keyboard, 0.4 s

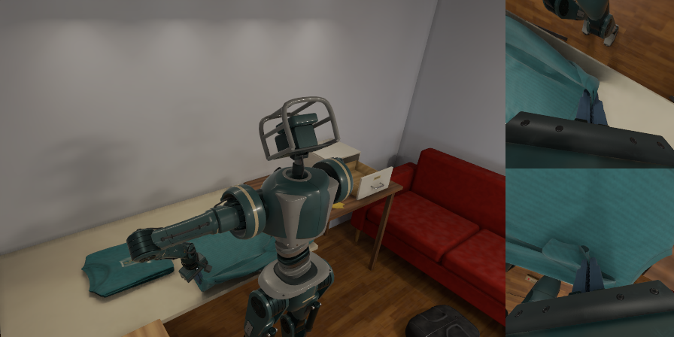R 171 1068 1425, 1 100 0, 25 0 97, 3. L -170 1097 1071, 22 95 22, -63 30 -71, 2. Base. Camera 1944, 2 46 89, 100 -5 0

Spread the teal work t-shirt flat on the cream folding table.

R> a11 f1 w18 x3 L> a18 f1 w26 e1 l2 x2
